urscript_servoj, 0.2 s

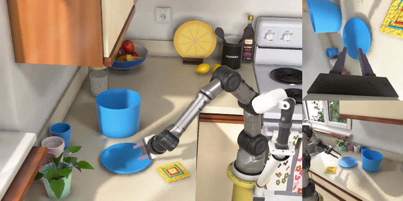R joints -38 9 30 94 -60 63 34, 436 102 91, 50 -59 -63, -41 48 -77, 36. Camera 244 1577 1101, 9 -88 -47, -99 -10 1
servoj([-0.6555, 0.1485, 0.5157, 1.6422, -1.0489, 1.1006, 0.5882])
rq_move(141)

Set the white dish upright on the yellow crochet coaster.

servoj([-0.5074, 0.0701, 0.4462, 1.6719, -0.9694, 0.9792, 0.3231])
